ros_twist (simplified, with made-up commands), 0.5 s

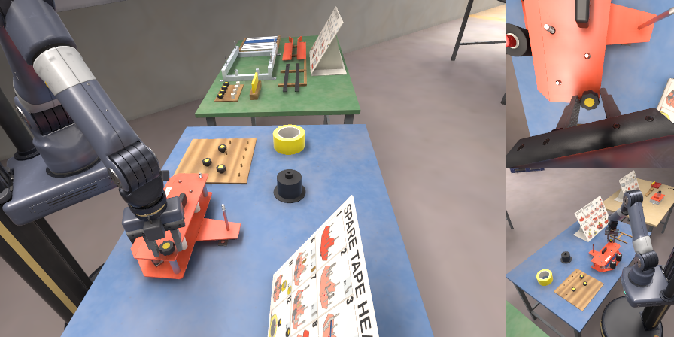R 180 -440 108, 0 1 -100, 94 -33 0, 39. Base. Camera 159 -918 625, 38 70 -61, 84 -53 -9

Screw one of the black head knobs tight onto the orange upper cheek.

twist: {linear: {x: 0.000, y: 0.000, z: 0.001}, angular: {x: 0.00, y: 0.00, z: 0.01}}
gripper: {position: 0.000}
cmd_vel: {linear: {x: 0.000, y: 0.000}, angular: {z: 0.000}}
